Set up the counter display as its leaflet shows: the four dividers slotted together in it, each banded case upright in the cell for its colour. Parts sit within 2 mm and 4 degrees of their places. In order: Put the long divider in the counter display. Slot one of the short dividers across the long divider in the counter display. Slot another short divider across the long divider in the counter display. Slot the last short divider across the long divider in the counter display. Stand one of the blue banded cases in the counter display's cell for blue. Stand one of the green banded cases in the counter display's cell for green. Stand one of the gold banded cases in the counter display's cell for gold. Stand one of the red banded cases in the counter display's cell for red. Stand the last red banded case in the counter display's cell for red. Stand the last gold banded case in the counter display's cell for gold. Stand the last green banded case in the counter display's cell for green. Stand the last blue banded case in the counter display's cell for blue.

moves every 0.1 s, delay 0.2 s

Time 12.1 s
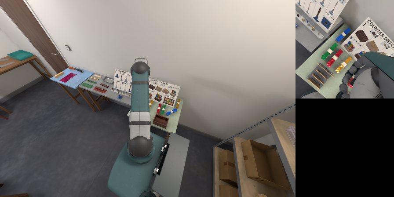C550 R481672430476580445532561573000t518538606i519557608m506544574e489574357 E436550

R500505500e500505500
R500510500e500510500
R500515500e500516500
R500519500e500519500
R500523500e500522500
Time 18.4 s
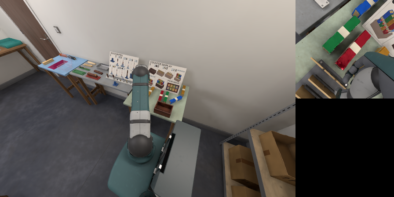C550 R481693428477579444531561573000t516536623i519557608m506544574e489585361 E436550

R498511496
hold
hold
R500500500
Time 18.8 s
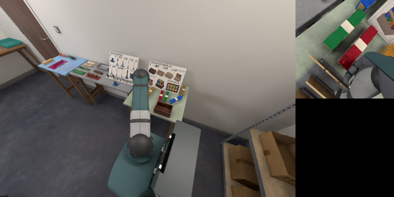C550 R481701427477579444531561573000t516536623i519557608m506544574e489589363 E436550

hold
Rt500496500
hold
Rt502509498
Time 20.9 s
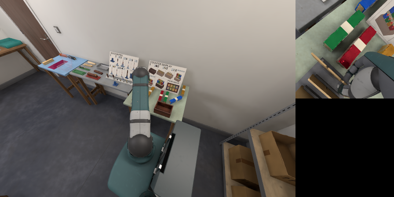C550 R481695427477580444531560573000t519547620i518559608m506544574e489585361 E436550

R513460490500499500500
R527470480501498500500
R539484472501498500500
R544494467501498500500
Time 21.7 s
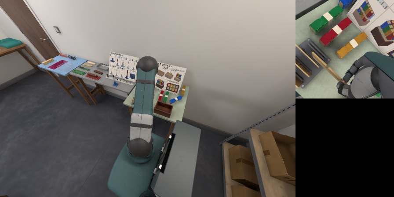C550 R502679411479581446529558576000t519548620i518559608m506544574e498564349 E436550

R546500465501500499500
R547500465501500499500
R547500466501501499500
R544500467501501499500
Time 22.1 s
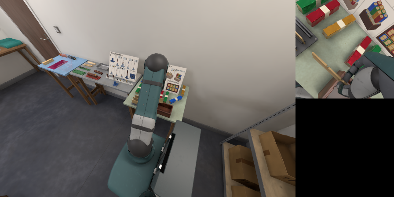C550 R524679394480583448529556578000t519548620i518559609m506544574e510556339 E436550

R535502473501501499500
R525505481
R513504491
R505502497500500500500
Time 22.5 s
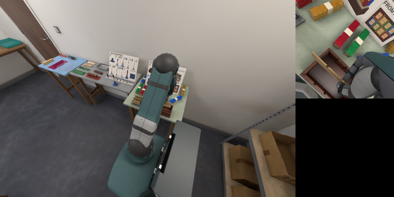C550 R538679384481584449531554578000t519548620i518559609m506544574e516554335 E436550

hold
hold
R498505500503501499500
R498509501505501498500
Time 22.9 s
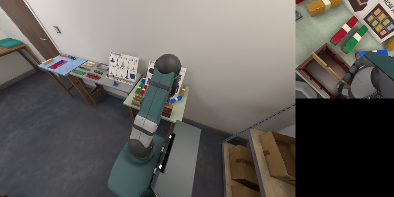C550 R541680383481584449531554578000t519548620i518559609m506544574e518554334 E436550

R498507501504501498500
R499502500
hold
hold
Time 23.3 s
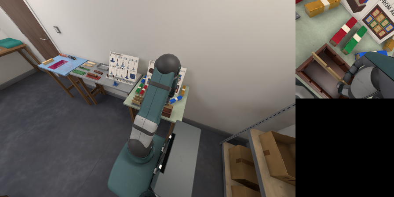C550 R540683383482587453533550580000t519548620i518559609m506544574e518554334 E436550

R500501500
R501501500
R501502500
R500502500
R500503500
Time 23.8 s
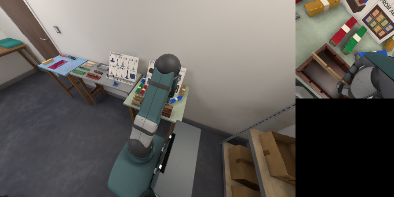C550 R540683383482587453533550580000t519548620i518559609m506544574e518554334 E436550

R500503500
R499502500
R497501501500499500500
R498502501
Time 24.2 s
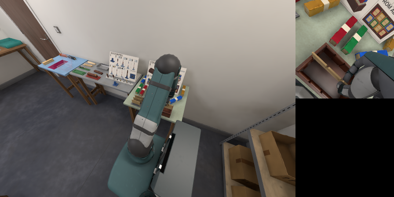C550 R540684383482587453533550580000t519548620i518559609m506544574e518555335 E436550

R499503500
R501503500
R501502500
hold
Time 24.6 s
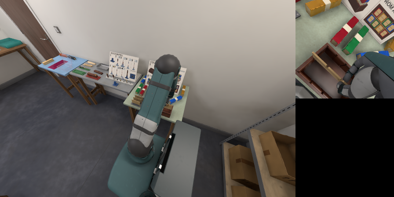C550 R539685383483587453532550580000t519548620i518559609m506544574e518555335 E436550

hold
hold
R500501500
R500502500499501501500
R500502500498501501500
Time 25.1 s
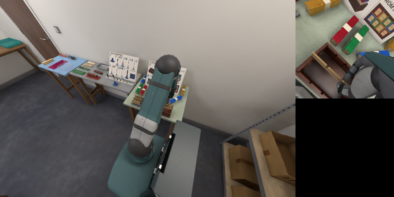C550 R540686383483587453532550580000t519548620i518559609m506544574e518556336 E436550

R501502500498500501500
R501505500
R501508501499500501500
R500513501
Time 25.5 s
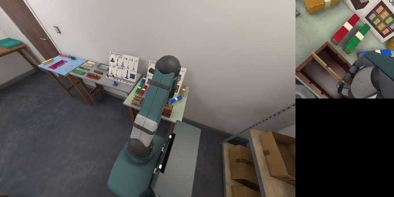C550 R540687383481585451532552579000t519548620i518559609m506544574e519557336 E436550

R500516500500500500500
R500514499501500499500
R500509499503500499500
R499504499503500498500
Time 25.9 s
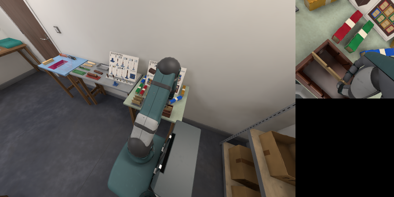C550 R540692383481585451532553579000t519548620i518559609m506544574e520560339 E436550

R499502499503500498500
R500502500503500498500
R500502499503500498500
R500502499503500498500
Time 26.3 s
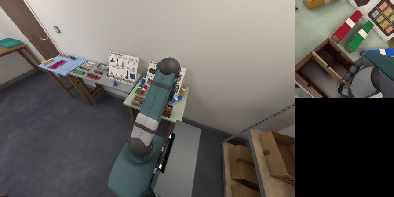C550 R540694383483587454533549581000t519548620i518560609m506544574e520560340 E436550

R500501500503500498500
R500502500503500498500
R500502500503500498500
R499502499503500498500
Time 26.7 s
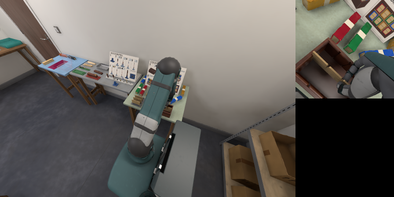C550 R540695383485590458534544583000t519548620i518560609m506544574e520560339 E436550

R499501499503501498500
R500501500503501498500
R500502500503500498500
R500502499503500498500
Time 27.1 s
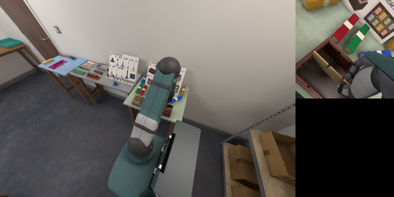C550 R540696383487592463536540585000t519548620i518560609m506544574e520559339 E436550

R500502499503500498500t505508496
R500502500503500498500
R500502500503500498500
R499502500503501498500
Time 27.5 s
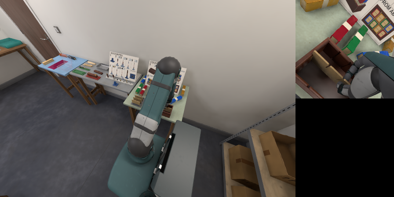C550 R540697383490594467536534587000t521548620i518560609m506544574e520559338 E436550

R499502500503501499500t503507497
R499502500503500498500
R500502499503500498500
R500502499503500498500
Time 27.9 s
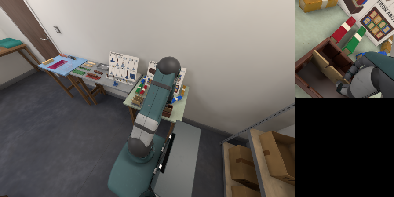C550 R540698383491595471537530588000t522547620i518560609m506544574e520559339 E436550

R500502499503500498500
R499502500503500498500t505507497
R499502500503501499500
R500502500503501499500
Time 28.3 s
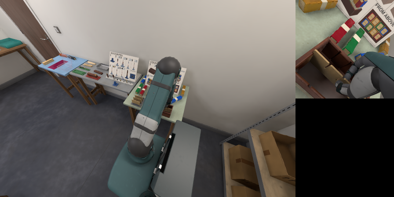C550 R540699383494597475538525589000t523547620i518560609m506544574e520559339 E436550

R500502499503500498500t503506497
hold
Rt501506497
hold
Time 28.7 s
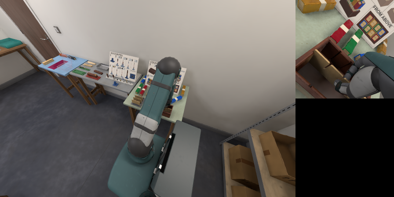C550 R540699383496598479538521590000t527547620i518560609m506544574e520559339 E436550

R500500500
Rt498490504i500499500
Rt499489503i500499500
Rt500489503i500500499
Rt500492502i500501500
Rt499493501i500501500
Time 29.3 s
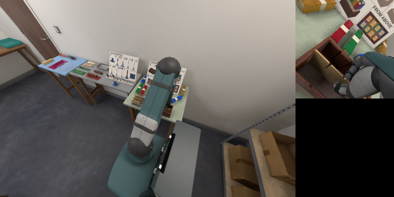C550 R540699383496598479538521590000t525541623i518560610m506544574e520559339 E436550

Ri500500501
Ri500499500
hold
hold
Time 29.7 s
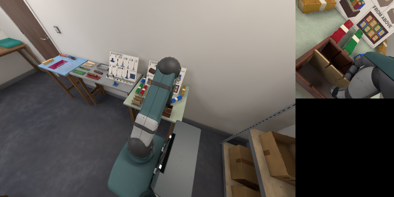C550 R540699383496598479538521590005t525532624i518561610m506544574e520560339 E436550

Rt499500500
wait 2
R500486500499500501500
R500474501496500502500t499500500
R501474501490500505500
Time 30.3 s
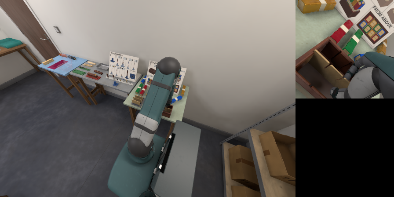C550 R540699383495598479538521590005t524531624i518560610m506544574e520559339 E436550

R501482502485500508500t498501500
R502489503485500508500t495502500
R501492503488500506500t494503500
hold
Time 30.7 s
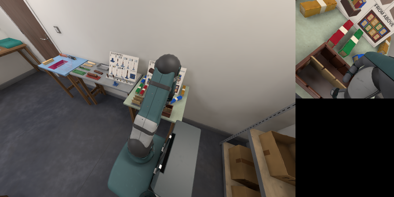C550 R540689383487592462535540585004t521532624i518560610m506543574e518555335 E436550

R500498500498500501500t497502499
hold
Rt499501500
Rt500497499i498513500
Rt499478500i497525513
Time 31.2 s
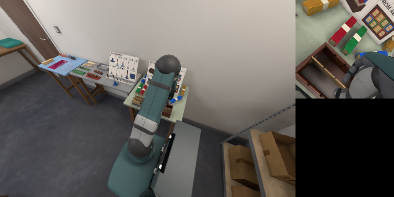C550 R540688383484589457534546582001t516535624i518560610m506543574e518556335 E436550

Rt499456500i496538515
Rt499459500i499534510
hold
Rt500489498
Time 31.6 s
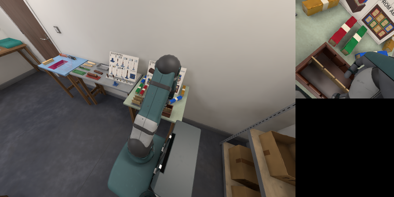C550 R540688383484589457534546582033t515516625i515585622m506544574e518556336 E436550

Ri501505499
hold
hold
hold
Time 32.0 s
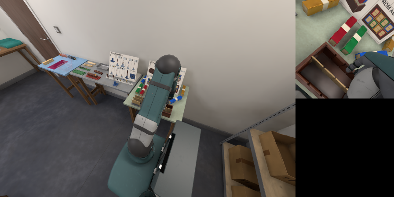C550 R540688383484589457534546582069t515488623i515602625m506544574e519556336 E436550

R493499504499493500500t500510501i500488500
R485498506498484499500t500511501i500486497
R477497508497475498500t500513500i500486495
R472495509497468497500t500511496i501486483
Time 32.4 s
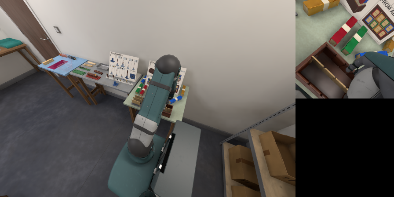C550 R538687384487589456529546584061t515493624i515596625m506544574e517556336 E436550

R468494510497464497500t500512489i501488485
R466494510497463497500t500513483i501490489
R465494510497462497500t501510486i501491497
R465494510497462497500t501511492i501488500
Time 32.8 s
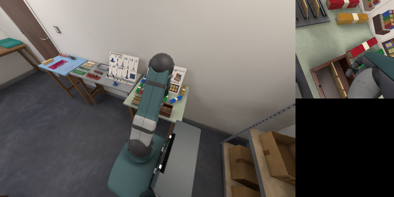C550 R530686387509587452496549587038t515507621i516578611m506544574e511555338 E436550

R465495509497462497500t501510497i501488500
R466495509497462497500t501512499i501488500
R466495508497462497500i501495500
R467496508498462497500t501506500i501495500
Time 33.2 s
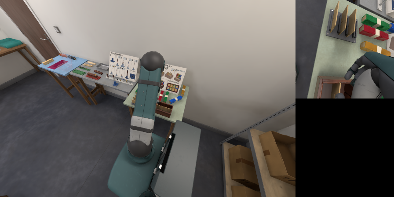C550 R517683391538584461454553571018t517521607i517566608m506543574e502554340 E436550

R467499507498463498500t500506500i500497500
R468501508498463498500t500507500i500497500
R468504508498463498500t500499499i500497499
R469506507498464498500t501505496i502491495m500500498
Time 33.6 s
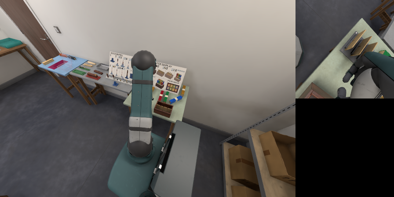C550 R502682396558581489424558530004t517532607i518558608m506543574e492554341 E436550

R469507507498464498500t500502500i500499500m500500501
R469508507498464498500i500502501m500500501
R470509508498464498500t500502502
R470509508498464498500t500503498i500497498m500500499
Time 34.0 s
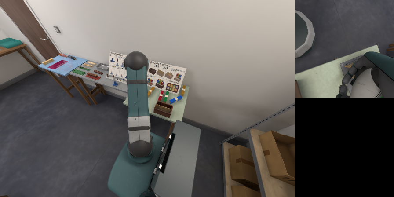C550 R491684400559579514421560491000t518536605i520552605m506543573e486556343 E436550

R470509508498464499500t500501500i500501500m500500499
R470509509499464499500m499500500
R472508509499466499500m500500501
R475507508499470499500
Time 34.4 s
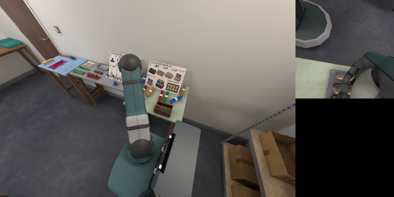C550 R476688405544579543441561447000t518538606i519555607m506543574e477561346 E436550

R482505506499478499500
R487504504499485500500
R494502502500492500500
R498501500
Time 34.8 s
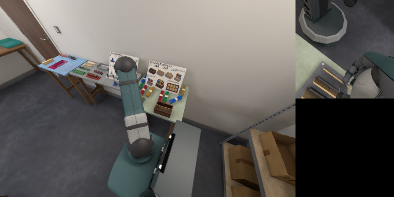C550 R467690408527580554464561429000t518537606i519557607m506543575e474563347 E436550

R500500500500500500500
hold
hold
hold
hold
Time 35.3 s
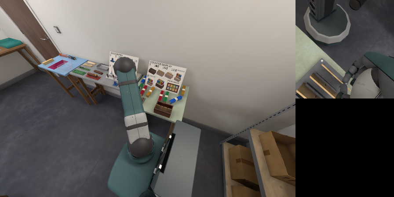C550 R465691409523580556469560427000t518537606i519557607m506543575e473564347 E436550

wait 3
Rt500502499i500499500m500500499
Rt500504498i500497499m500500497
Rt500501499i500499499m500500499
Rt500499501i500500501m500500501
hold
Rt500499501
hold
hold
Rt500503509
Rt500508508
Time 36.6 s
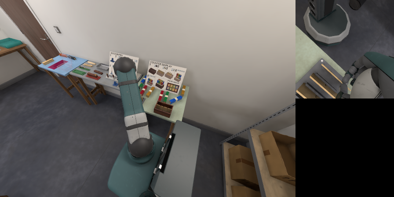C550 R465691409523580556469560427000t518538606i519556608m506543574e473564347 E436550

Rt500507507
Rt499501506
Rt499497506
Rt499496505
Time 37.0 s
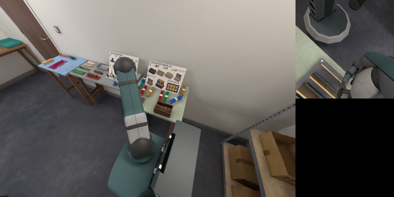C550 R465691409523580556469560427000t518544615i519556608m506543574e473564347 E436550

Rt499496504
Rt499497503
Rt499497502
Rt500498501
Rt500498501
hold
R500502499
R499511498500499500500
R498521498
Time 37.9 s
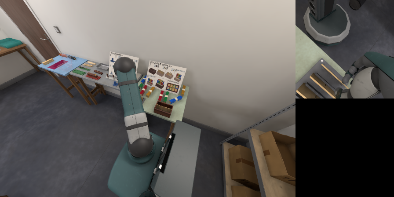C550 R465691409523580556469560427000t516536624i519556608m506543574e473564347 E436550

R499522501t500499500
R501517503
R502508503
R501503501t500501500
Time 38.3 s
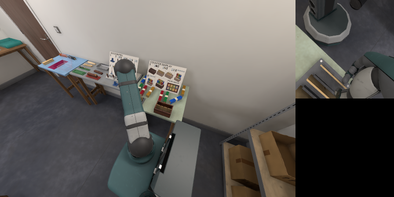C550 R464698408523580556470560426000t516535624i519556608m506543574e472568350 E436550

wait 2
Rt501496500
Rt500507499
Rt501509498
Rt501511496
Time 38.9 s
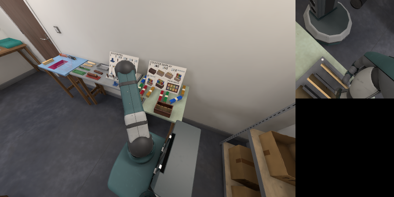C550 R465700409523580556470560426000t516534624i519556608m506543574e472570351 E436550

Rt502511496
Rt502511495
Rt503510495
R500500500t502510495
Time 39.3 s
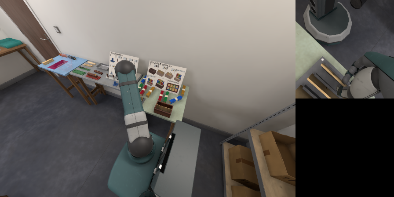C550 R465700409523580556470560426000t517544621i519556608m506543574e472570351 E436550

Rt501509496
Rt500509496
hold
Rt500509496
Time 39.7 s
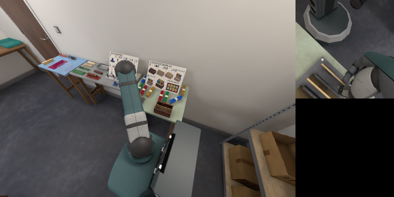C550 R465700409523580556470560426000t517546620i519558608m506543574e472570351 E436550

R500500500
R500497500
R500493500
R500486500
R500479500
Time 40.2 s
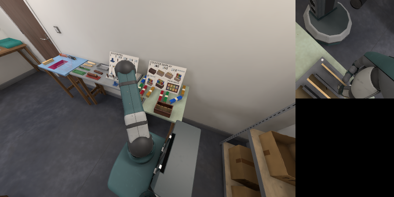C550 R465699409523580556470560426000t517547620i519558608m506543574e472569351 E436550

R500468501
R502459500500501500500
R511458497500506500500
R522464493500511500500
